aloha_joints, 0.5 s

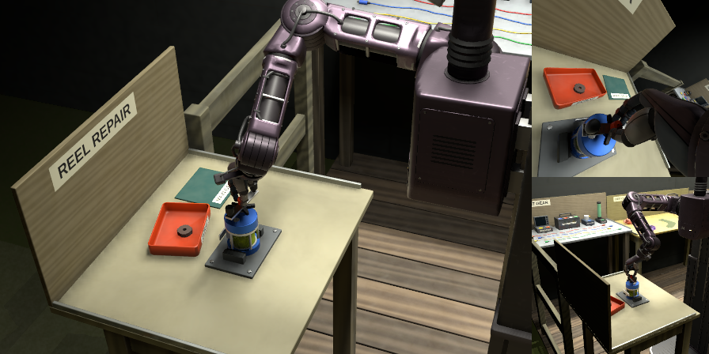R joints 102 3 -129 101 72 -80 149, 474 -9 131, 0 1 -100, 69 -72 -1, 10, tips 13 29 104, 20 50 105, 5 53 105, -8 34 49, -18 34 45. Torso joints 756. Base. Camera -98 1067 1075, 35 -73 -59, -92 -39 -6
[1.778, 0.049, -2.248, 1.771, 1.258, -1.405, 2.597, 0.12, 0.013, 0.029, 0.104, 0.020, 0.050, 0.105, 0.005, 0.053, 0.105, -0.008, 0.034, 0.049, -0.018, 0.034, 0.045, 0.756, 0.000, 0.000, 0.000]

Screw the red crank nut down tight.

[1.802, -0.023, -2.287, 1.681, 1.430, -1.408, 2.704, 0.00, 0.013, 0.034, 0.103, 0.020, 0.048, 0.104, 0.005, 0.050, 0.104, -0.008, 0.035, 0.048, -0.018, 0.035, 0.043, 0.756, 0.000, 0.000, 0.000]
